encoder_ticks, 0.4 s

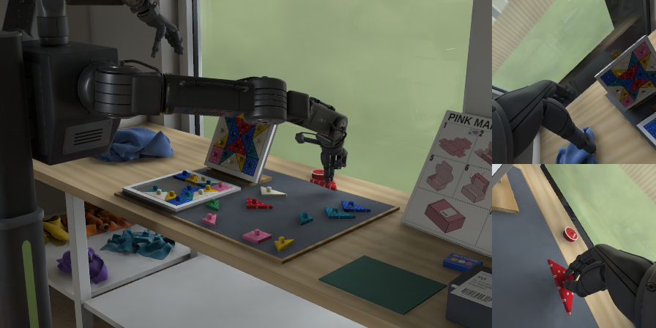R joints 84 33 -111 48 120 -34 -28, 694 -264 55, 0 0 -100, 87 50 0, 7, tips 13 29 104, 20 47 105, 6 48 106, -8 33 53, -18 33 47. L joints 139 50 -120 108 91 -68 56, 529 209 364, 0 0 -100, -100 0 0, 81, tips 13 10 103, 18 -89 104, 3 -90 105, -11 -90 102, -24 -88 86. Torso joints 671. Base. Camera -681 -1322 624, 68 68 -29, 71 -71 0
3004,2428,790,2593,3417,1658,1724,7,13,29,104,20,47,105,6,48,106,-8,33,53,-18,33,47,3633,2616,677,3281,3084,1279,2687,81,13,10,103,18,-89,104,3,-90,105,-11,-90,102,-24,-88,86,671,0,0,2048

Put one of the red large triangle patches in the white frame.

3185,2519,584,2992,3102,1787,2209,0,13,37,102,20,45,104,5,43,104,-8,34,50,-18,34,44,3633,2616,677,3281,3084,1279,2687,81,13,10,103,18,-89,104,3,-90,105,-11,-90,102,-24,-88,86,671,0,0,2048
